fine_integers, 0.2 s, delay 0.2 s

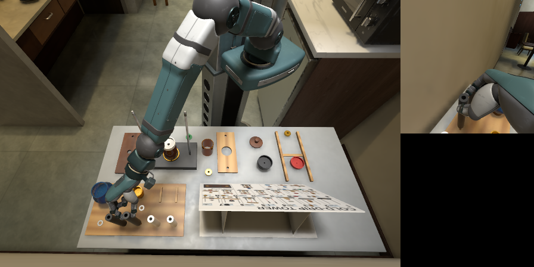R 323 -668 165, 54 -18 -82, -32 -95 0, 6, tips 15 31 124, 17 61 125, 7 44 65. Base. Camera 521 -523 787, -46 26 -85, 50 87 -1
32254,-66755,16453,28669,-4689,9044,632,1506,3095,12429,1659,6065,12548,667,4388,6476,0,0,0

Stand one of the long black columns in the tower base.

28547,-64348,23339,28453,-5262,8967,0,1832,5835,11339,2042,3450,11354,666,4436,6312,-3,0,-4
